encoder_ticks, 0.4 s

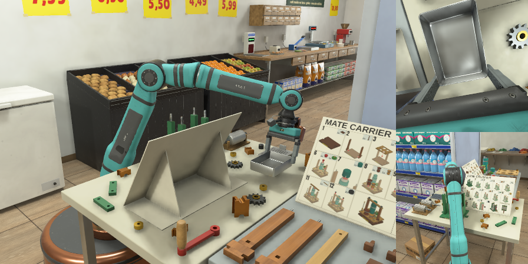R joints -15 19 83 -11 84 -59, 812 157 892, -5 -22 -98, -97 24 0, 104. Base. Camera 1125 -1079 1401, -46 83 -31, 88 48 0
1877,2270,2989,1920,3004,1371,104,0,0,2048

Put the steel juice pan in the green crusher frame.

1863,2243,2992,1919,3031,1380,94,0,0,2048
